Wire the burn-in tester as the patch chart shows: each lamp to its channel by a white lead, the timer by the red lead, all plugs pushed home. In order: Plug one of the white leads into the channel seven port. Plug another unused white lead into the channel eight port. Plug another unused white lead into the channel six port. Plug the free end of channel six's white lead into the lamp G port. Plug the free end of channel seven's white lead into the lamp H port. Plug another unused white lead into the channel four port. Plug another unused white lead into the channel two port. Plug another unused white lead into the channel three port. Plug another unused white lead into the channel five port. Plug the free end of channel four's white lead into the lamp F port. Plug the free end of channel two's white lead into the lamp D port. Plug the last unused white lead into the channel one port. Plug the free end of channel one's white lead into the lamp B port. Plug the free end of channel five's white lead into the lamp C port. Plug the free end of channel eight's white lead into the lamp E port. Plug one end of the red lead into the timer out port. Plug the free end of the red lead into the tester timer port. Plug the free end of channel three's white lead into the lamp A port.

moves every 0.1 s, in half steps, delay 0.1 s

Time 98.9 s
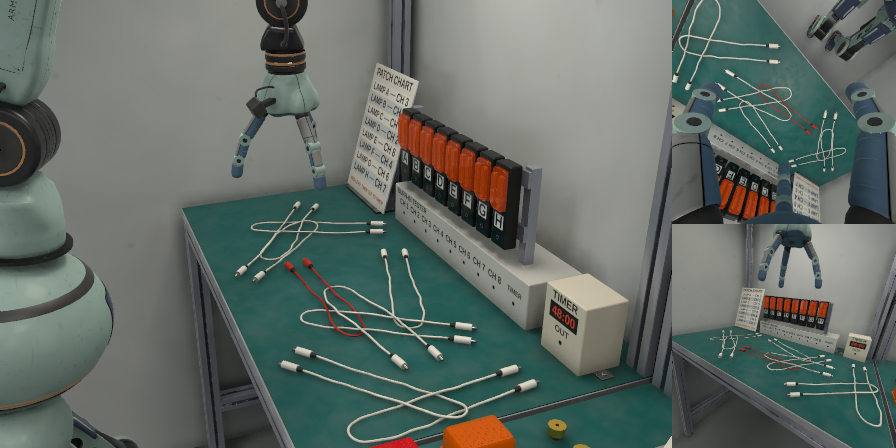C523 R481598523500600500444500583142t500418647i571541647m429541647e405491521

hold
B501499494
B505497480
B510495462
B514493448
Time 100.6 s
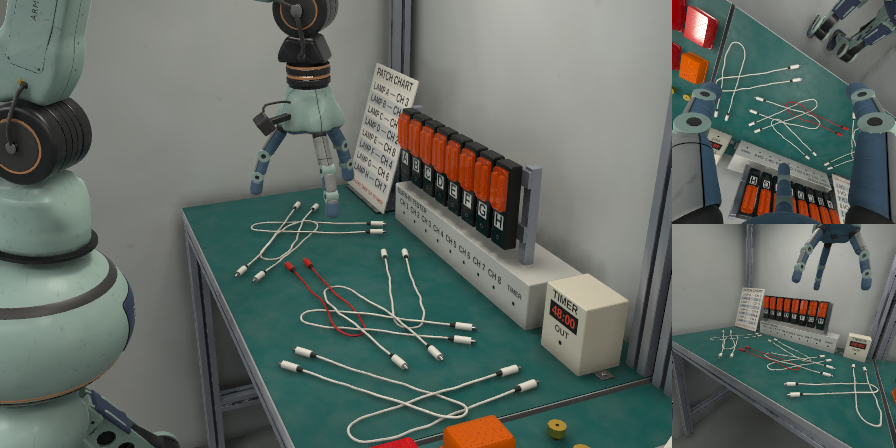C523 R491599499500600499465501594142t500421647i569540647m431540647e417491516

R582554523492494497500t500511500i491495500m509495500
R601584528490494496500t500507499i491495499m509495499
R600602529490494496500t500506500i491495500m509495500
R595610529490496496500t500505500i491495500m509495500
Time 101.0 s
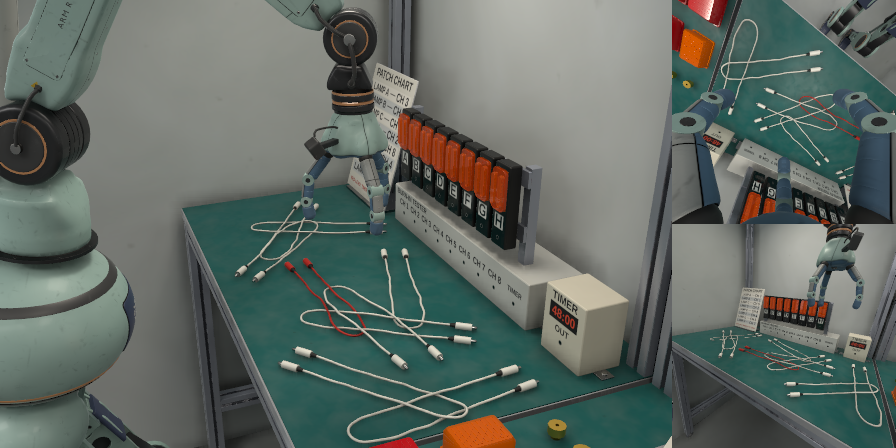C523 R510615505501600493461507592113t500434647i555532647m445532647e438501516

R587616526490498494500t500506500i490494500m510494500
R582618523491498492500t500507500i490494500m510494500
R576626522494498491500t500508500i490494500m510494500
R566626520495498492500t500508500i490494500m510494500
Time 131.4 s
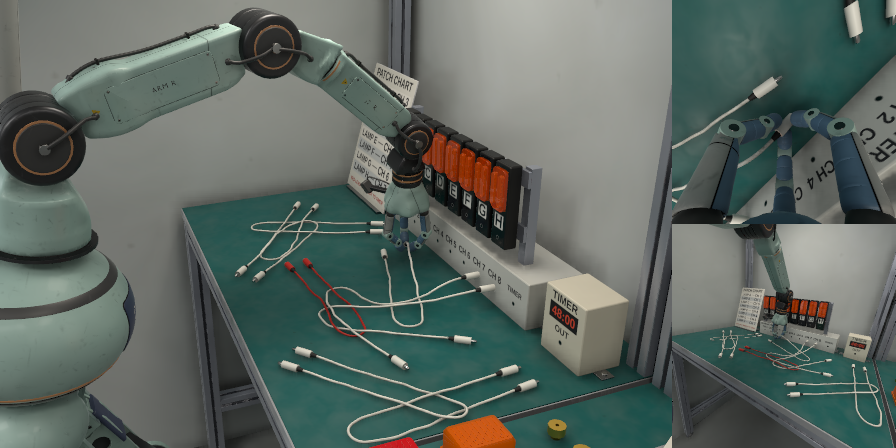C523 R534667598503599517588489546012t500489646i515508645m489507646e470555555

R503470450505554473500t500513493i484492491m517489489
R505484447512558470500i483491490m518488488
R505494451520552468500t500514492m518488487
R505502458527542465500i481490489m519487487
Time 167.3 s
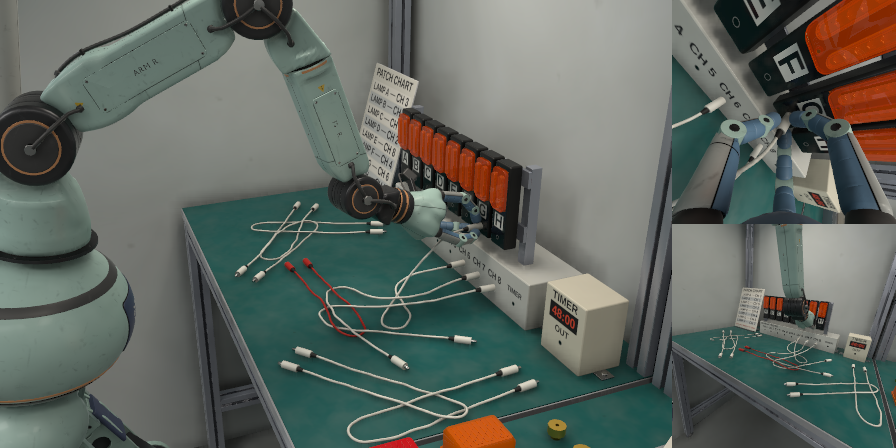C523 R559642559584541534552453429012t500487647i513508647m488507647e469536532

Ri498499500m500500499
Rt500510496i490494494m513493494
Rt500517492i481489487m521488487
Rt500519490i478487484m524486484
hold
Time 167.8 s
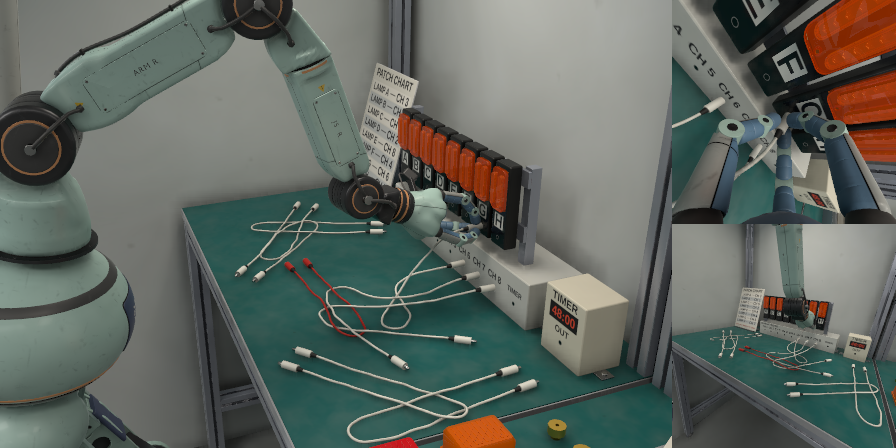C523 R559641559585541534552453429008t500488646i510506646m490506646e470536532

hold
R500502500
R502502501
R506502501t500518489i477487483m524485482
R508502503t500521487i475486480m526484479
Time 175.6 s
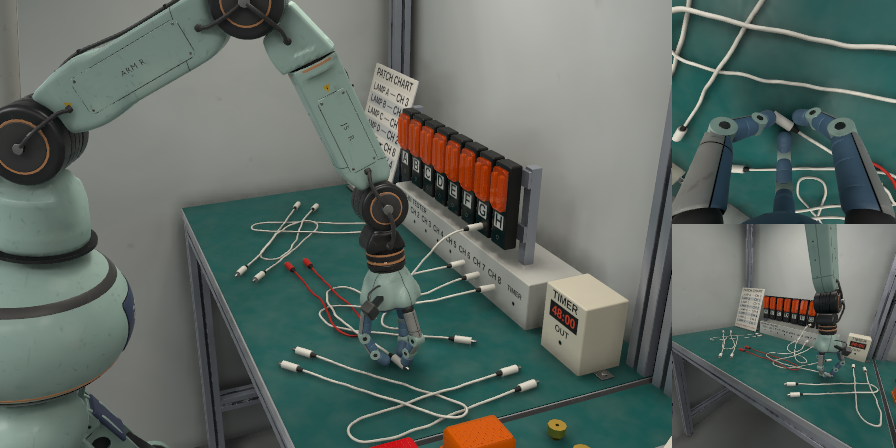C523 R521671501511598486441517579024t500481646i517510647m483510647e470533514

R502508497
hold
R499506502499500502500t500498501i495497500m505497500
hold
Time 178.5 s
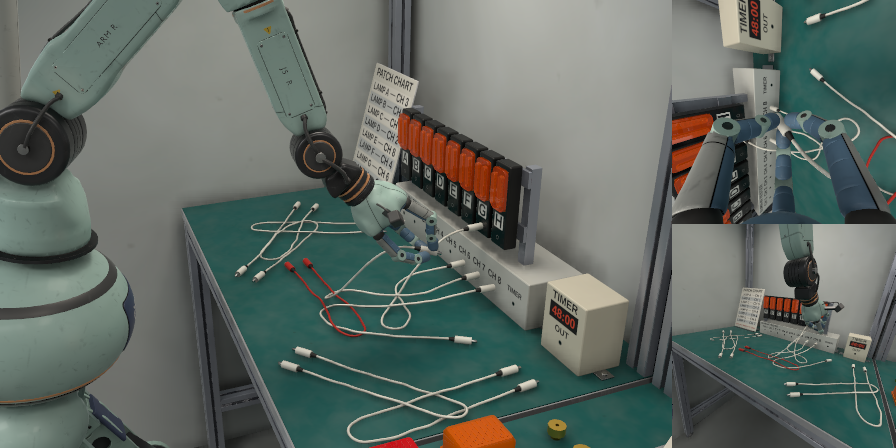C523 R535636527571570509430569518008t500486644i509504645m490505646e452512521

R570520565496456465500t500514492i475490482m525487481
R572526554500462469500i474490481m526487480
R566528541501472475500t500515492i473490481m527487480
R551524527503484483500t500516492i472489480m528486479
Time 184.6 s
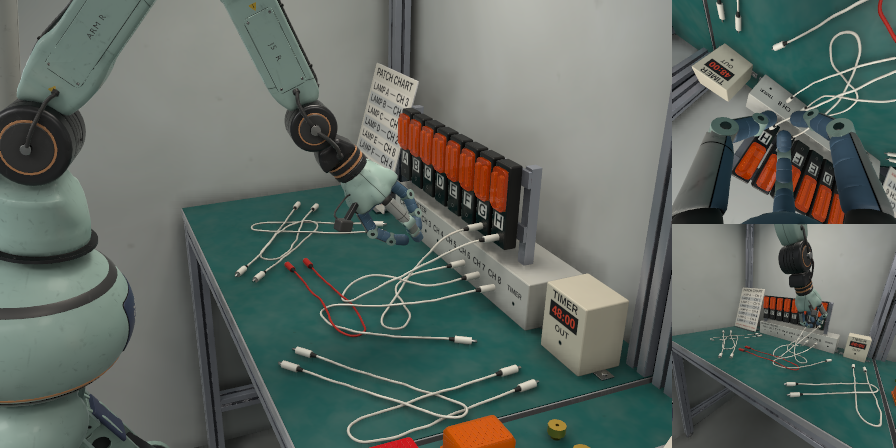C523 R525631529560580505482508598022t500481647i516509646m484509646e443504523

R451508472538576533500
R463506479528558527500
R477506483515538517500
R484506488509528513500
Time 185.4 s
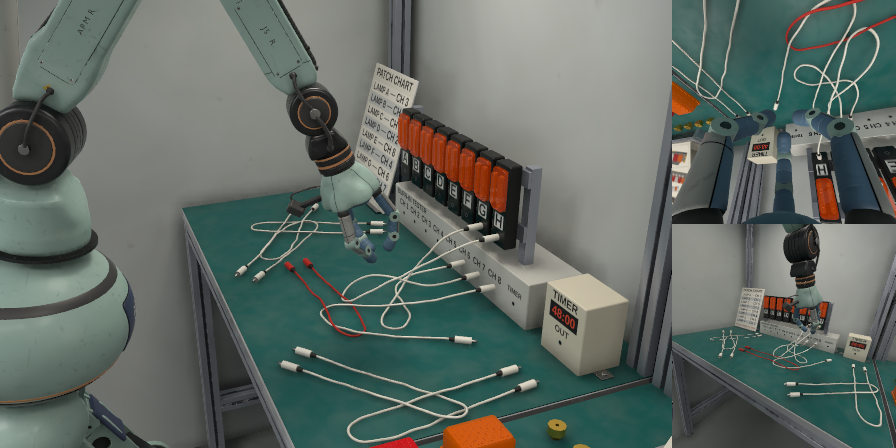C523 R512633521535593499550482585024t500480647i517510647m483510647e440502521

R461520476520566522500
R453528470522580525500
R449532468521588527500
R451538469517586525500
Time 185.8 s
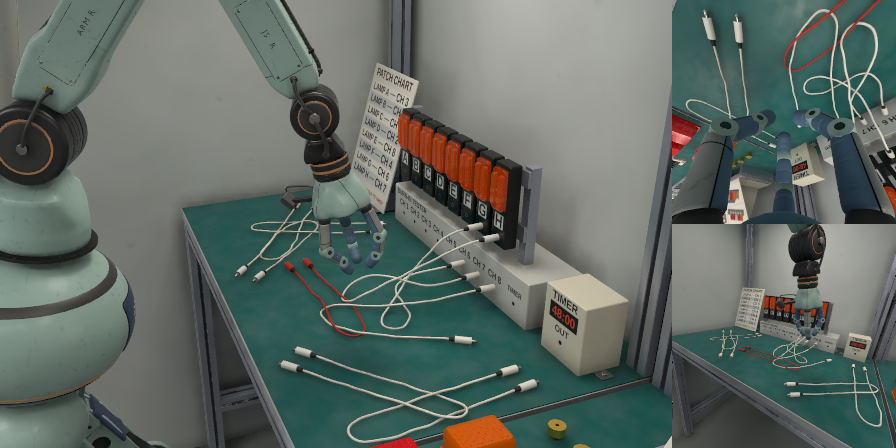C523 R503638516519598498587484546024t500480647i517510647m483510647e443504518

R451544469514586527500
R454554471513584529500
R459564472511584531500
R470568476508572529500
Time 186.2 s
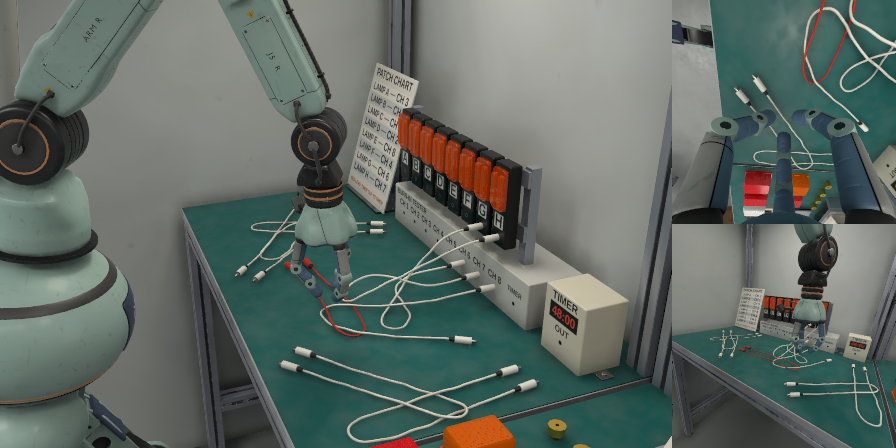C523 R492649509498600503599502483024t500480647i517510647m483510647e452511513

R479568485504554524500
R490552494502528515500
R497530498501510506500
R498514499
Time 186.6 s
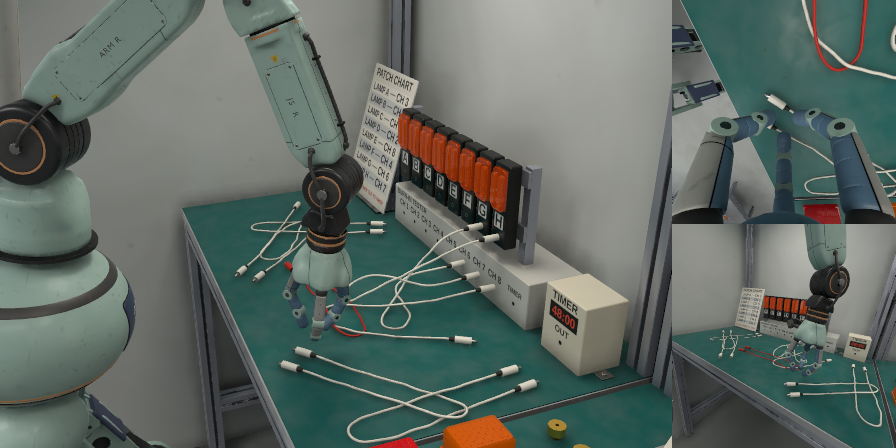C523 R488661507485598509586518452024t500480647i517510647m483510647e460520510

R498504499500500500500
hold
hold
R490516505
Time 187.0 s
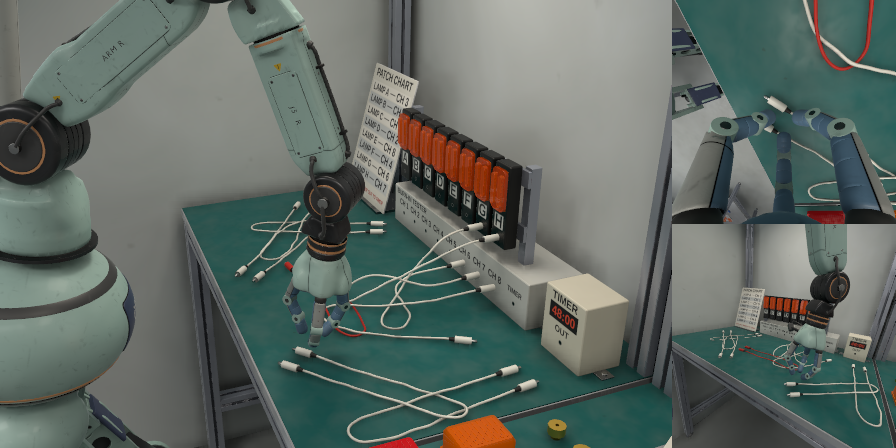C523 R487662506485598509586518452024t500480647i517510647m483510647e461521510

R479532511498500499500
R482532510
R492520505
R500510500
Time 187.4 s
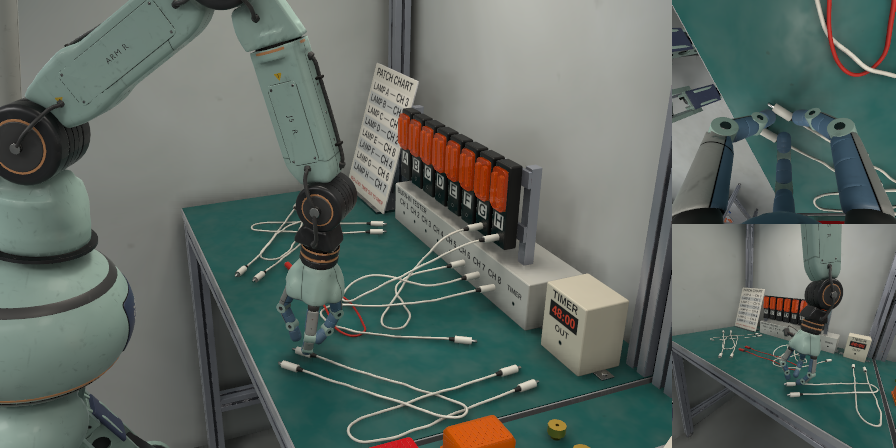C523 R484668508485599508586517451024t500480647i517510647m483510647e463524510

hold
R500500500
hold
hold
R500506500500502500500
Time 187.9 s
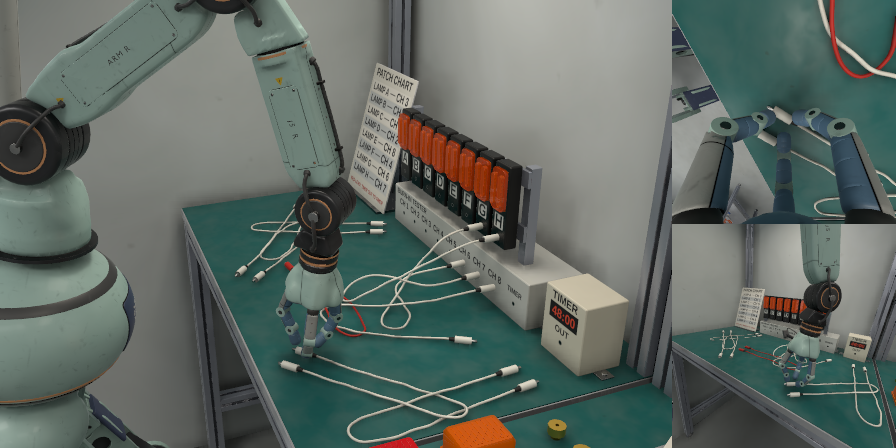C523 R484668508485599508586517452024t500480647i517510647m483510647e464524510

R500512500502502501500
R500514500
R499512502
R496508502
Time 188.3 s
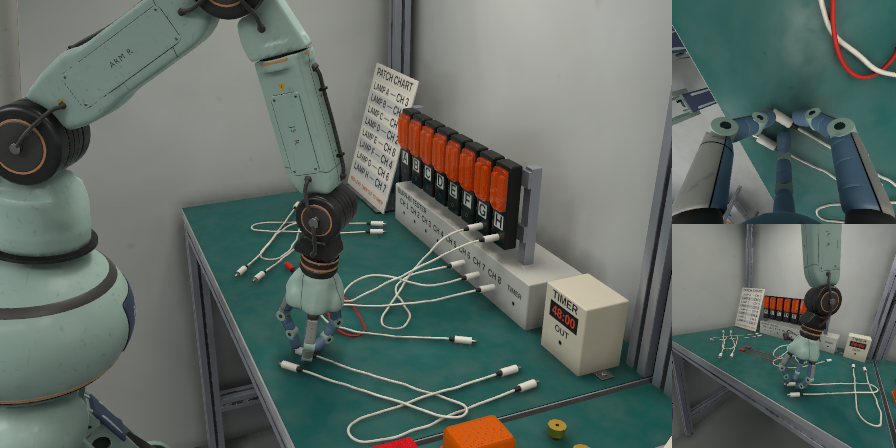C523 R484670508485598509585518451023t500481646i517510647m483510647e465526510

R495508504t500499500
R493510503
R493510503
R495510504t500496502
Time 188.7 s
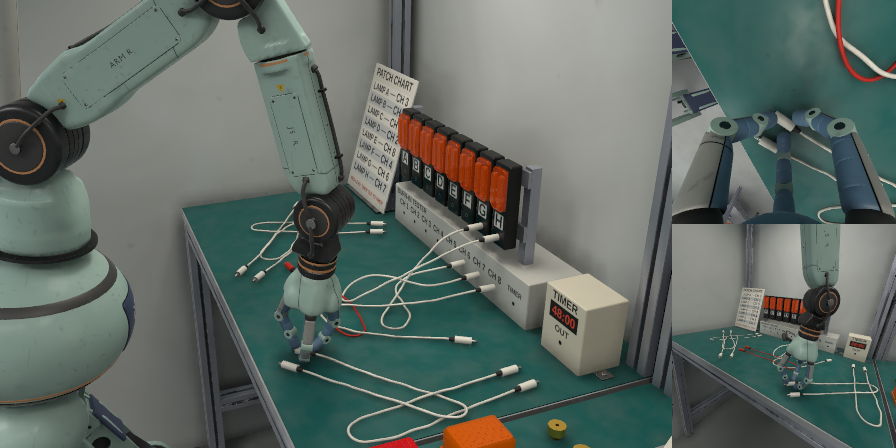C523 R483671509484598509585518451022t500482645i517510647m483510647e465526510

Rt500501502i496497500m504498500
Rt500497502
Rt500497501i495497500m505497500
Ri495497500m505497500
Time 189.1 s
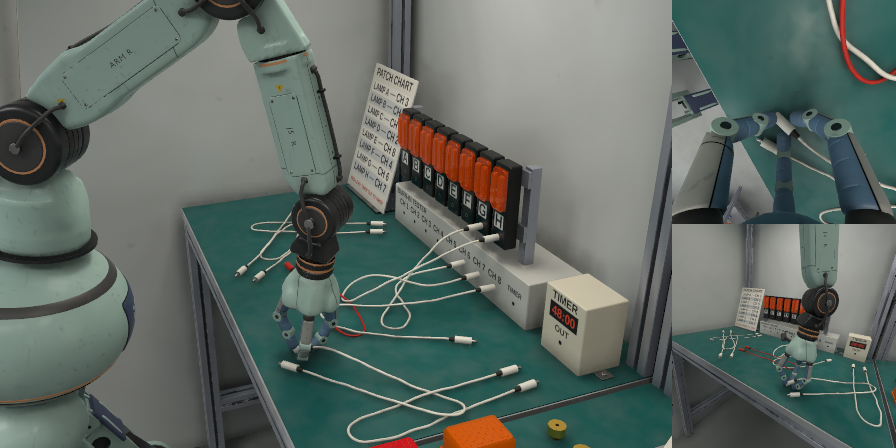C523 R482671509484598509585518451018t500482646i514508647m485508647e465526510

Ri495497500m505497500
Ri499500500m505497500
Rt500502500i493496496m506497497
Rt500503499i491496495m507496495
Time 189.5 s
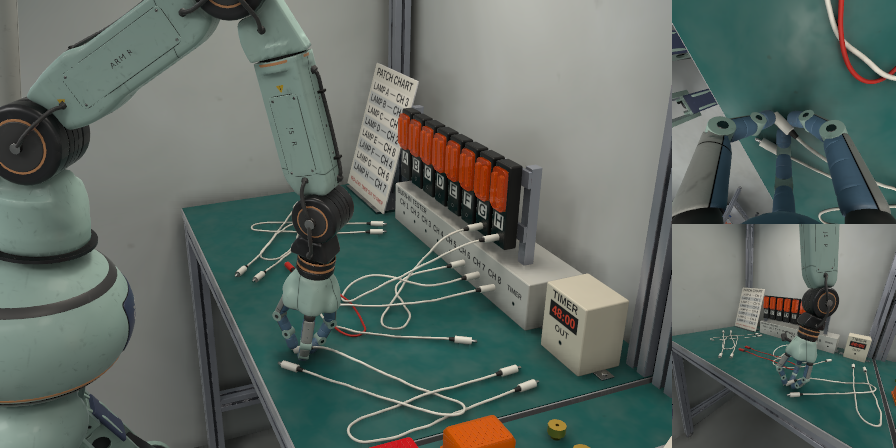C523 R483671509485598509585518451014t500481645i512506647m489506648e465526510

hold
hold
R500506500
hold
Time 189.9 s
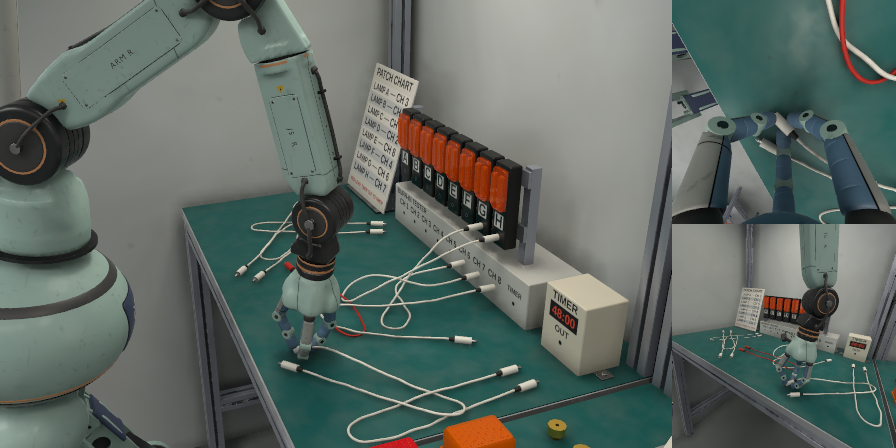C523 R483671509484598509585518451013t500481644i511506647m489506646e465526510

hold
R501486506499500494500
R505466515498500492500
R511454531493508489500t500503500i492496496m508497497
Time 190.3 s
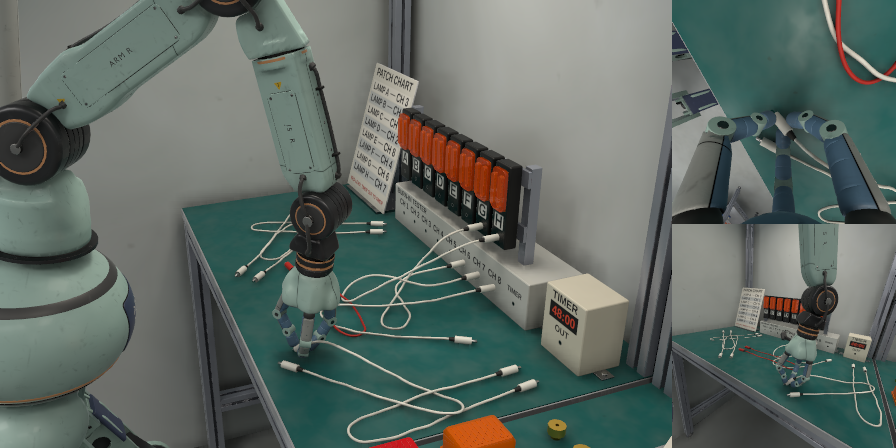C523 R483668510487599509586515451012t500481645i511505646m489505646e463523512

R517452544488518485500t500504499i492495496m509497496
R521462553487526483500t500505498i491495495m510497495
R523472557490532482500t500506497i489494494m511496494
R527478559496536481500t500506497i488494493m511496494
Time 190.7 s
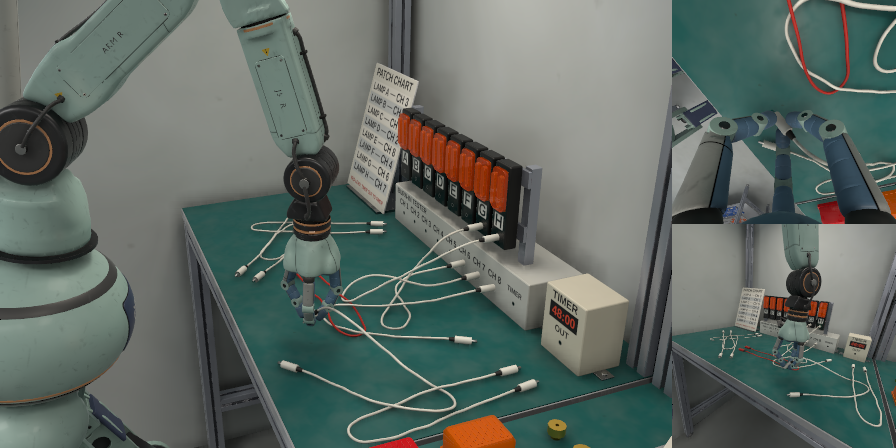C523 R487660519499600502579502438011t500482645i511504646m490504646e457516519

R528484560500540477500t500506498i486494493m512495494
R530488566508544472500i485494492m513495493
R528492565514544471500t500507497i485493491m514495492
R523494550513536475500t500508496i484493490m515494491
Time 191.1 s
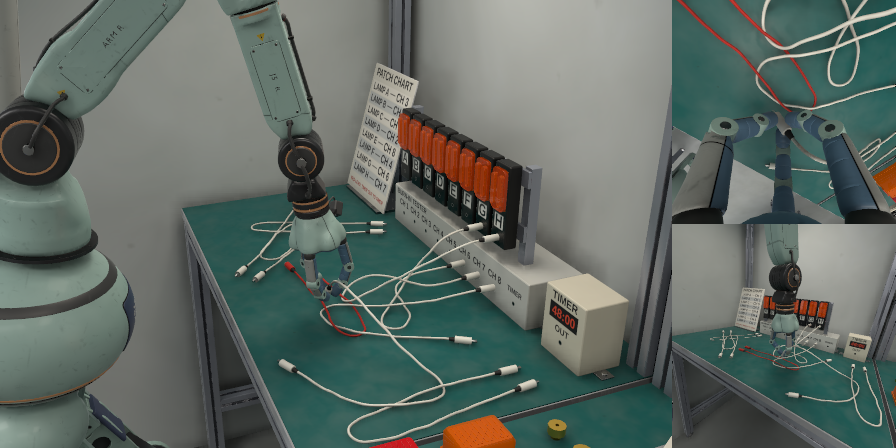C523 R495657534520598503552492415009t500483645i510504646m490504646e452513528

R518496535513526482500t500509496i483492490m516494491
R515498533514520485500t500509495i482492489m517493490
R515498533516518486500t500510495i481492488m518493489
R513500529513518487500t500511495i480491487m518492489
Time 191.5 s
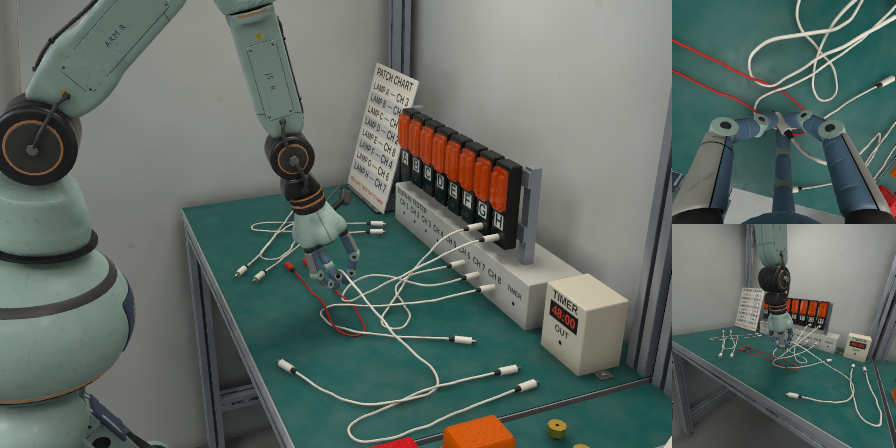C523 R499656542532594507536495407009t500484644i510504646m491504645e452513531

R515500536517524485500t500511494i479490486m519491488
R528502557529538480500t500512494i478490485m520491487
R543504579540550478500t500513493i477490484m521491486
R549508587546554479500i476489483m522490485
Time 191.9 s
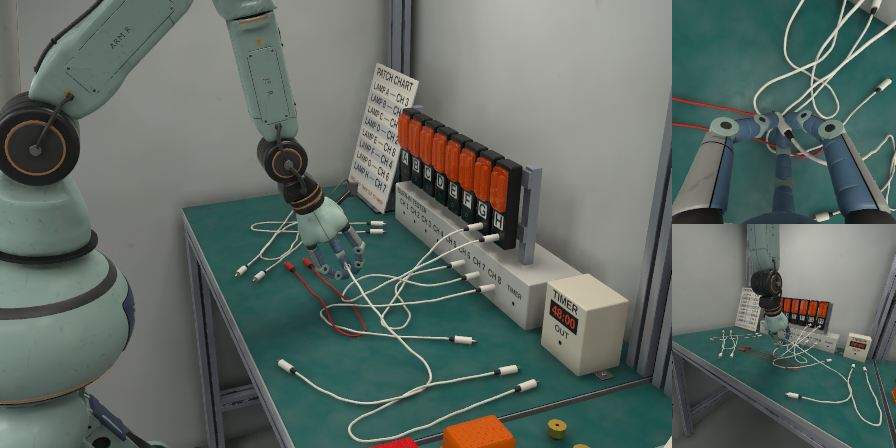C523 R505656554547587514510511401008t500485644i510504646m491504645e454517537

R549510587549554481500t500514492m523490484
R551512588551554482500i475488482m524489483
R555516586553552483500t500515492i474488481
R556520584556550486500t500516491i473487479m525488481
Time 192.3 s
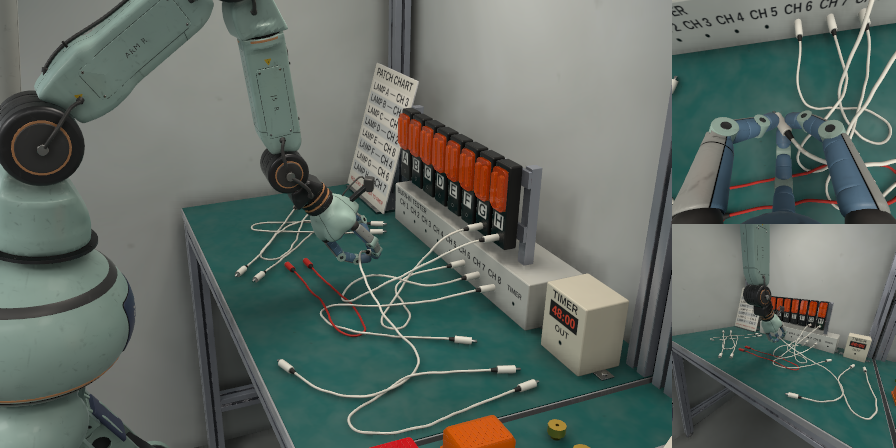C523 R517659573565573522475547415008t500485644i510504646m491504645e458528549

R557522583557548484500
R561526580558546482500t500517490i471486478m527487480
R561528571556542483500t500518490i471486477m527487479
R558530558549536486500t500518489i470486476m528487478
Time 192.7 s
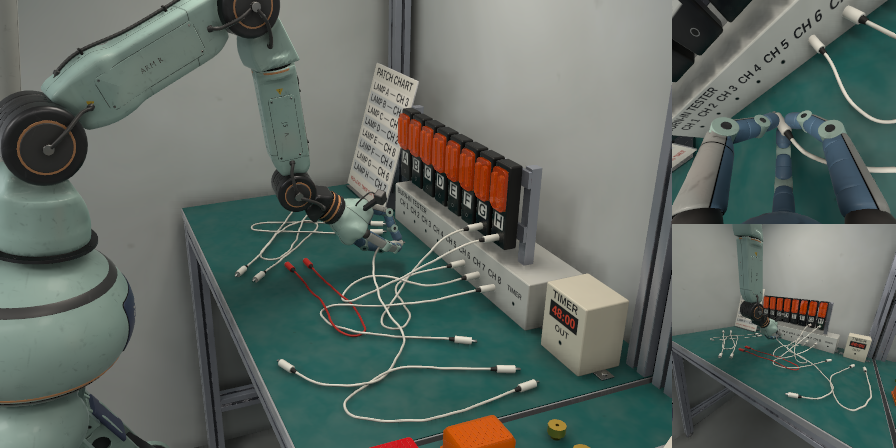C523 R528663588578557524460576449007t500485644i509504646m491504645e461539558

R548526540535524489500
R531518519519512493500
R516510508
hold
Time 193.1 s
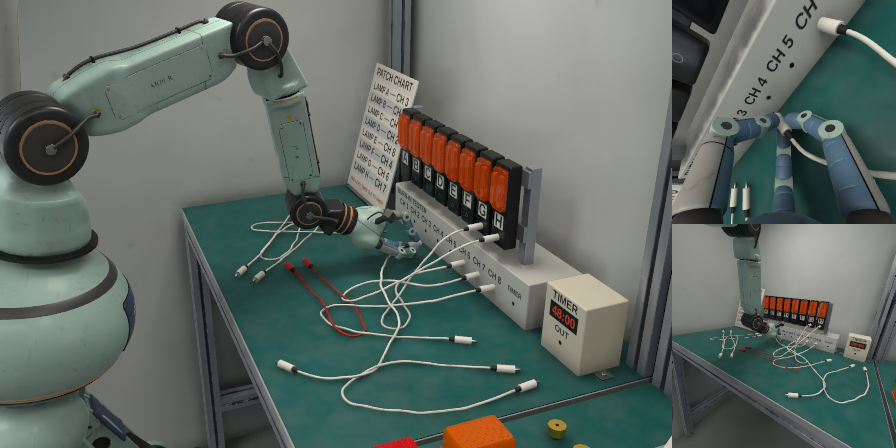C523 R537667596585547523459587473007t500486643i509504646m492505645e464554564

R502502501
hold
hold
hold
hold
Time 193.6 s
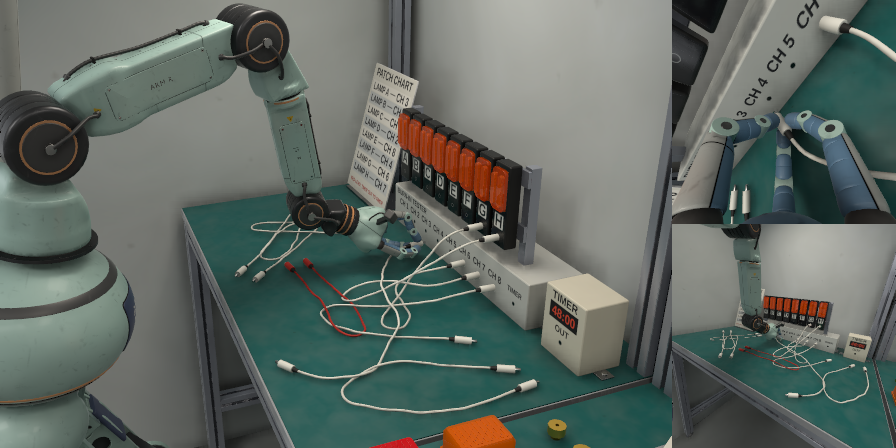C523 R537668596585547523460587473007t500486643i509504646m492505645e464554564

Rt500518489i469486475
hold
hold
R507500500500504500500
R515498502500506500500
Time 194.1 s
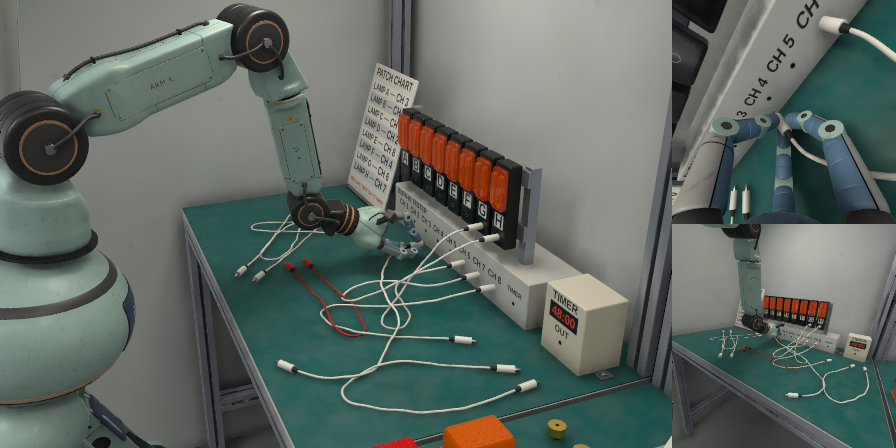C523 R537668596585547523459587473007t500486643i509504646m492505645e464554564

R520498506500508500500
R520498506499508502500
R517498506
R514498504
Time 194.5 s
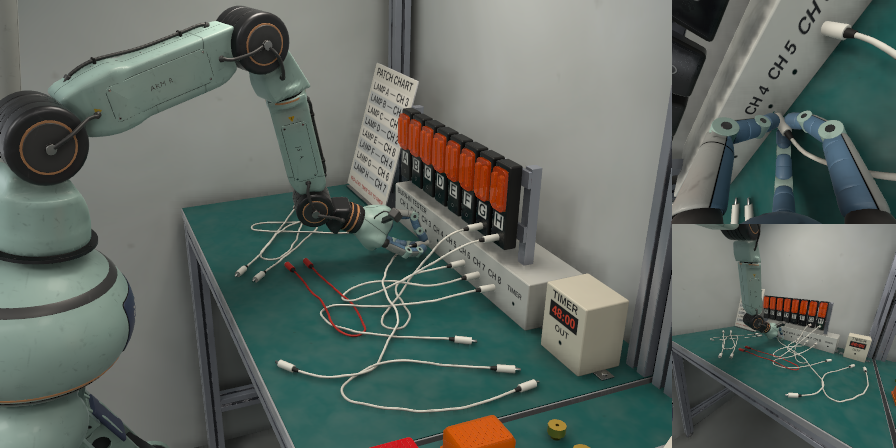C523 R541667597586547518457587475007t500486643i509504646m492505645e464555565

R512500503
R510500504i469487475
R510500504
R511500505
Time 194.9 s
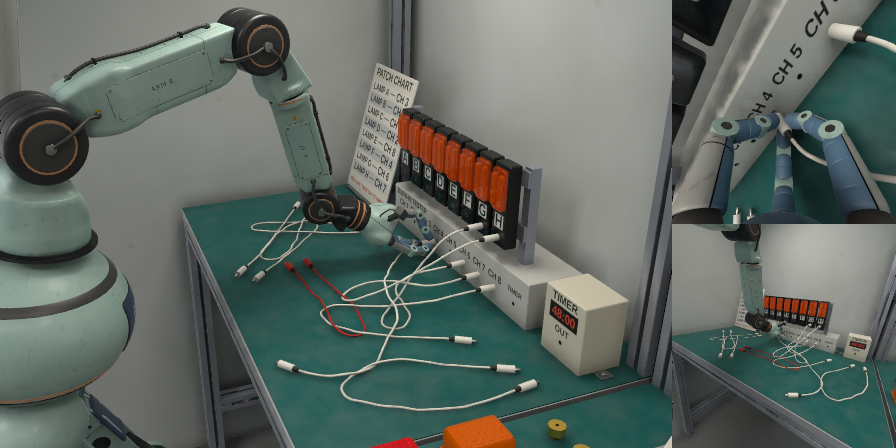C523 R544667598586548518457587475007t500486643i509505646m492505645e464556565

R516500505
R517500506
R519500507
R521500508t500516491i469485475m529486478
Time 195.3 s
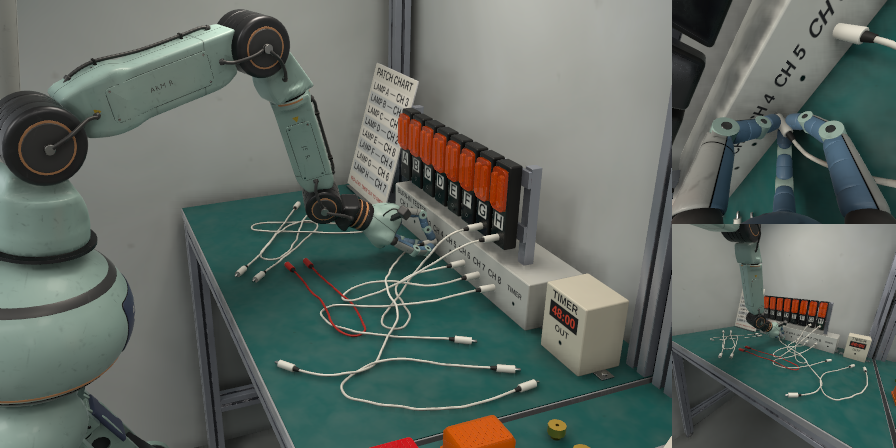C523 R545667598586548518457587475006t500488642i509506646m492506645e465557565

R520500506
R514500504
Ri471482475m527482476
hold
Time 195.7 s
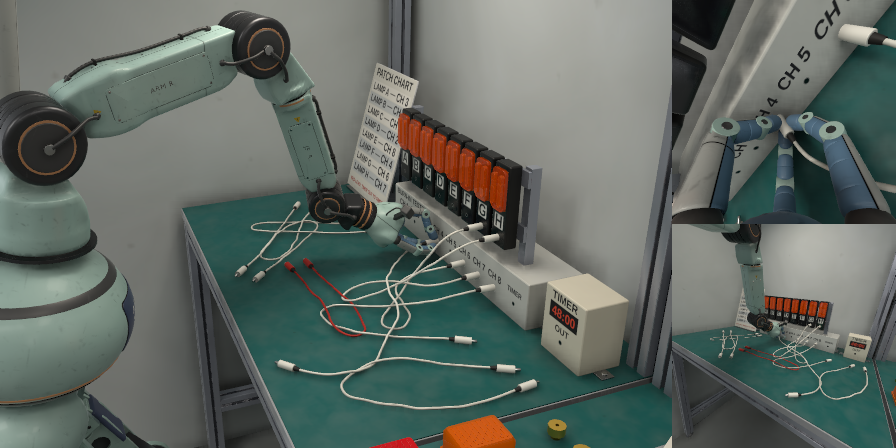C523 R547667599586548518457587475006t500488641i508507646m492507645e465557565

hold
R506502501
R498502499
R496502500
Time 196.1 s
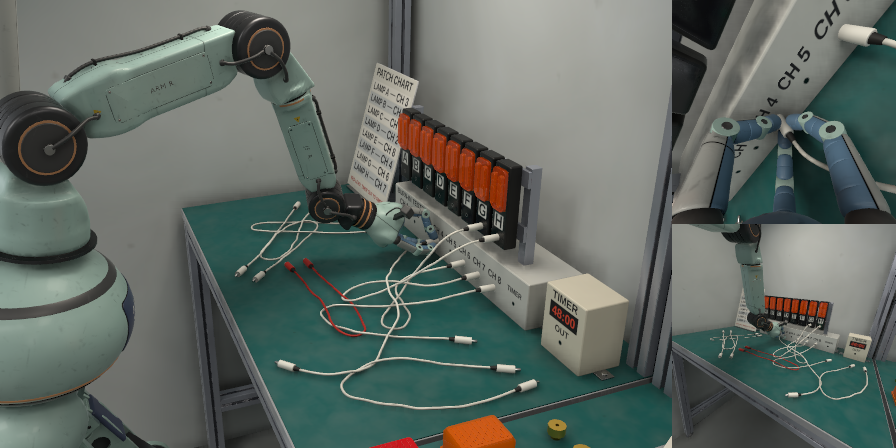C523 R546667598586548518457587475006t500487642i509506646m492506645e465557565

R494500499m528484477
hold
hold
Rt500516491i474487480m524487482
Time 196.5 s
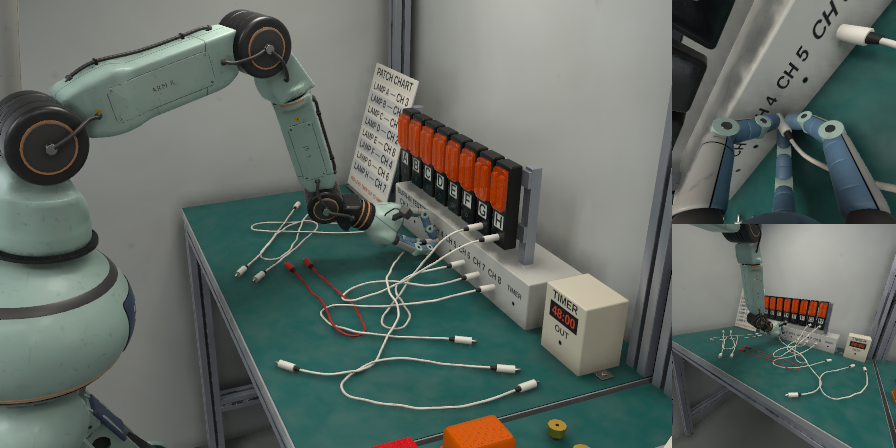C523 R546667598586547518458587475006t500486643i509505646m492505645e465557565

Rt500507497i488494493m511494494
Rt500499500i501500500m499500500
Rt500497500i502501500m498501500
R497502498t500496500i503502500m497502500
Rm498502499
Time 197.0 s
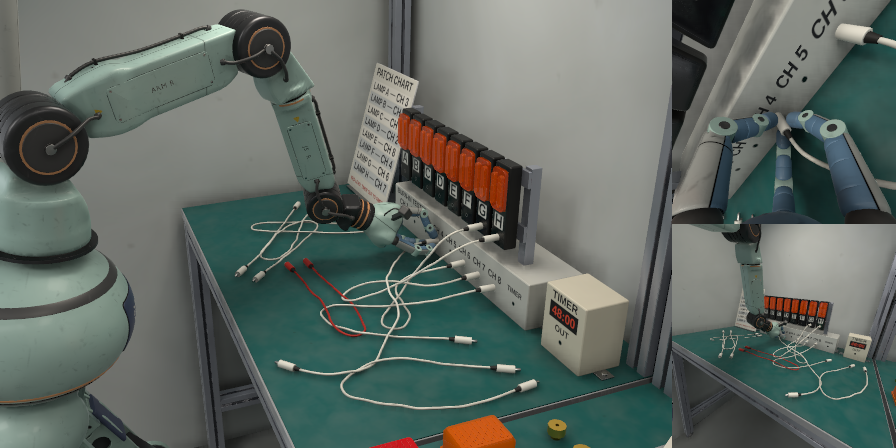C523 R545667598586547518457587475013t500482644i512506646m489506645e465557565

R500500500
Ri502501500m498501500
R498498499t500500501i506504500m494503501
R480492494498500503500t500499502
R458484488493498507500t500498502m495503501
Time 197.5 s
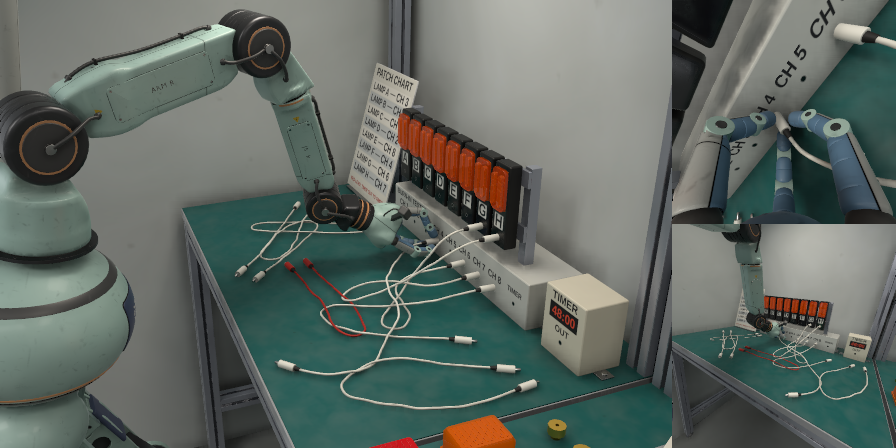C523 R545667598586548518457587475020t500481644i515508646m485508645e464555565

R446474485474480507500m497502501
R447468486450460504500t500498501
R459470491434444499500
R469474497429434496500t500501501i499500501m501499501
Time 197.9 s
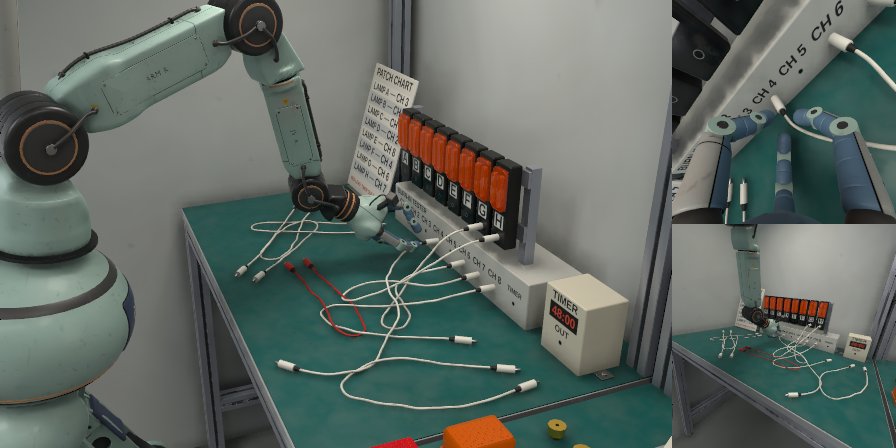C523 R535662595581554520459578453026t500479646i518510646m482511646e461546563

R477478502430432492500t500504499i495498498m505497498
R481480504430430487500t500502500i499499500m501499500
R482482506433430486500
R486484508433428486500
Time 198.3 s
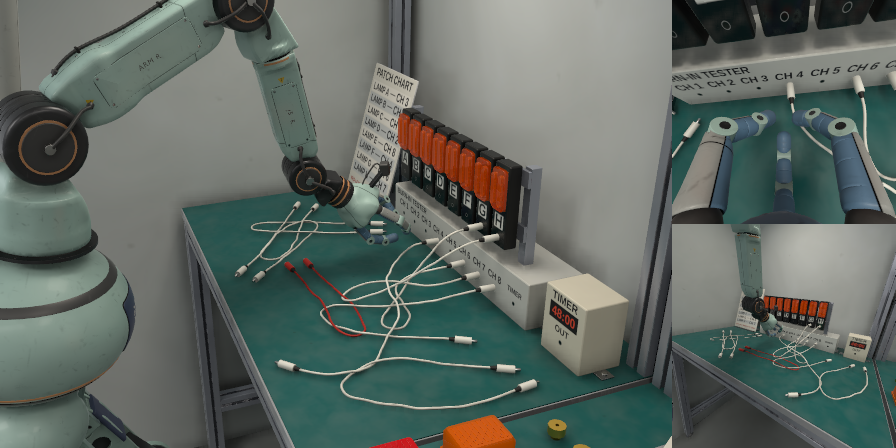C523 R528657596572563529506535407021t500481646i516509646m484509646e458535558

R487484509434428485500i501501501
R488484511438426482500
R488486511438424482500
R490488513439424481500
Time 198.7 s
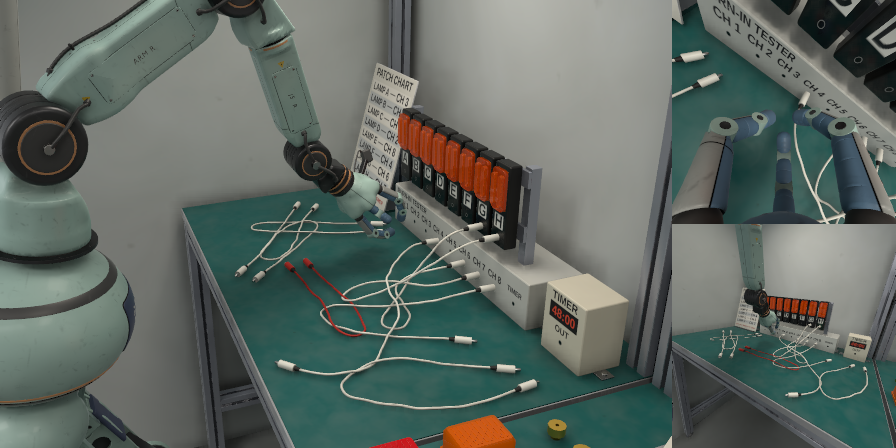C523 R525654598563570534558487420024t500480647i518510647m483510646e456529555

R490488515442424480500
R488488519445424482500
R490490515457442490500
R494494513475466499500
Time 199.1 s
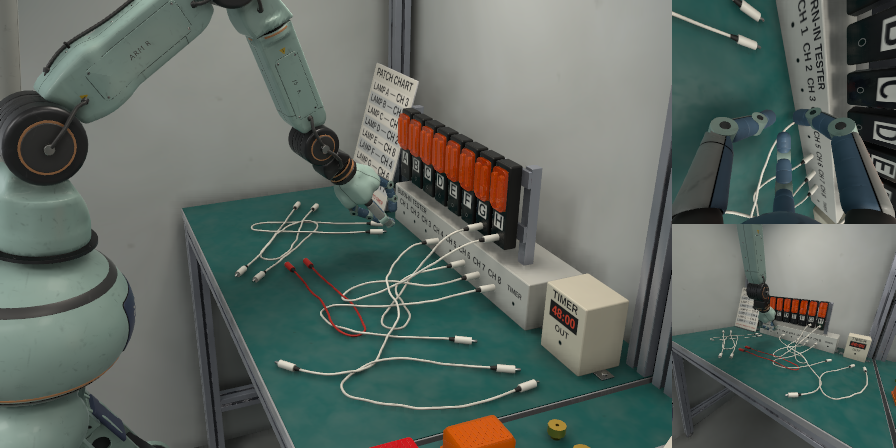C523 R523652601555576536583455467024t500480647i518510647m483510646e455527554

R497494512485480505500
R495494511487484506500
R495496511488484504500
R495496511488484504500
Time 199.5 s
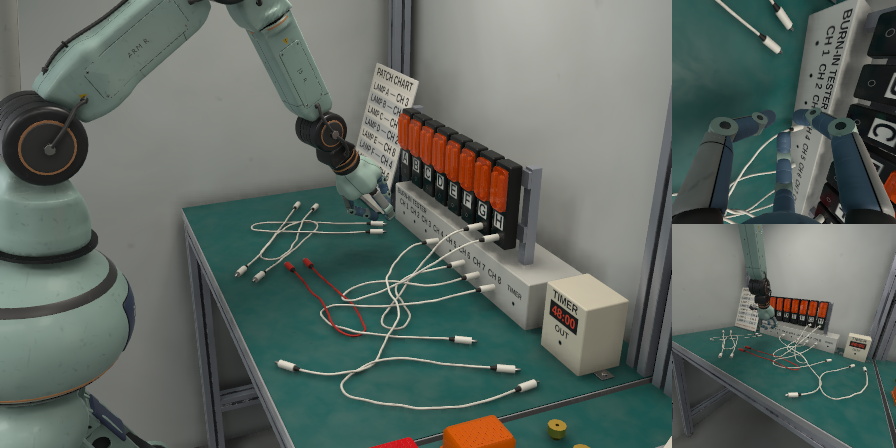C523 R521651604546582534588453494024t500480647i518510647m483510646e454526555

R499496509486484503500
R498496511486484503500
R492496521480472506500
R490494531470454510500
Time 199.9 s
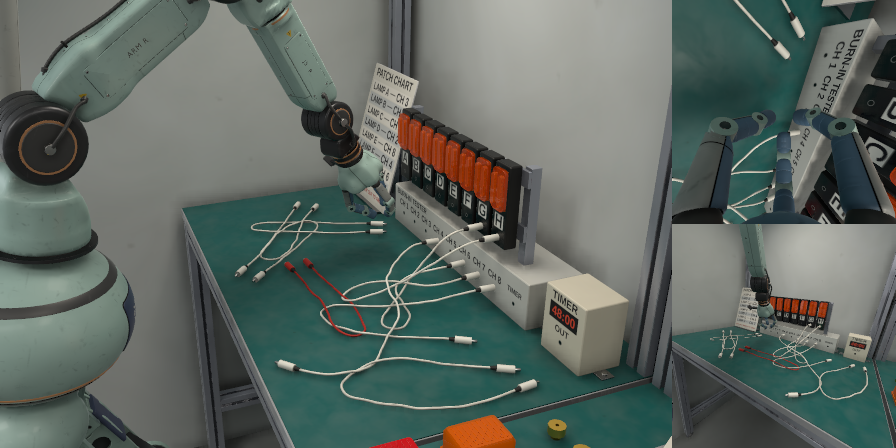C523 R521650606540586530589455510024t500480647i518510647m483510646e453526556

R489494536465440507500
R493498531463426498500
R493500526465418492500
R494502525469414490500
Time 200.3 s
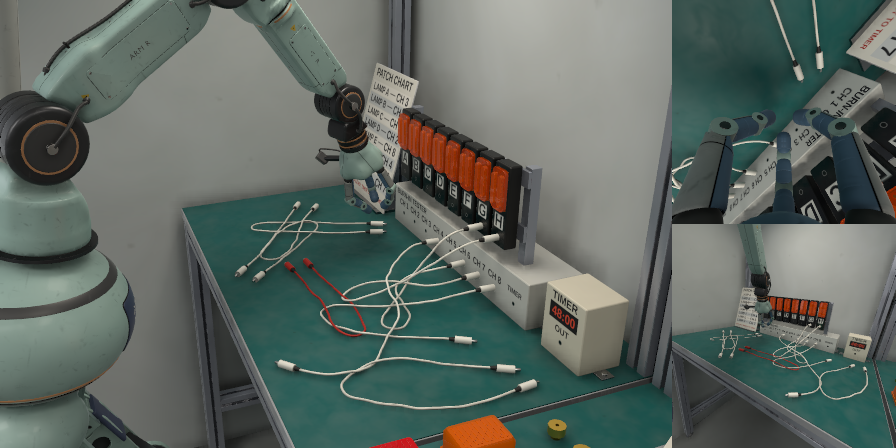C523 R518650612527593523576464554024t500480647i518510647m483510646e453528559

R495502523471414489500
R496504521471412489500
R498504522471412489500
R497508524471412489500
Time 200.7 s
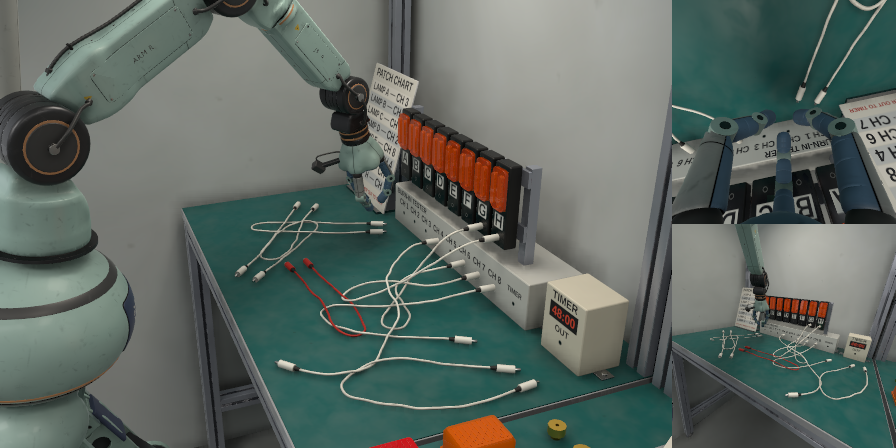C523 R517650618521596517515480597024t500480647i518510647m483510646e453533564

R497508524473412490500
R495510523474410493500
R497512524474410493500
R497514524474412493500
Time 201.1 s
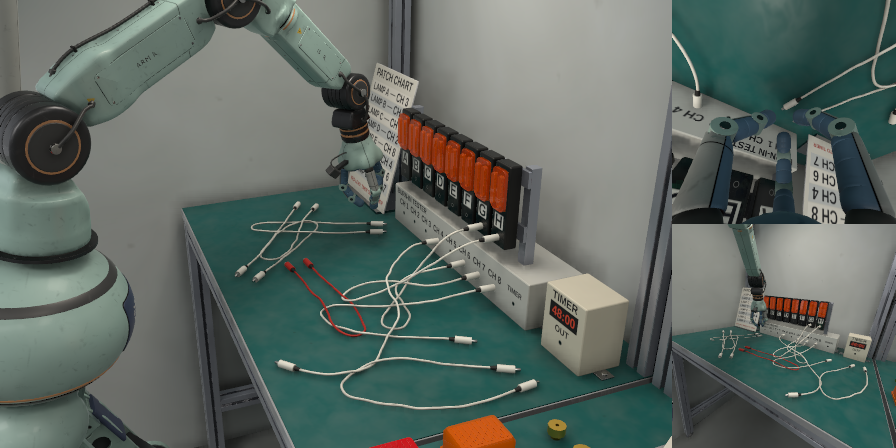C523 R516652622518598511457498590024t500480647i518510647m483510646e454537567

R497518524474410493500
R497522520474412496500
R498524518476416497500
R498526515479430499500
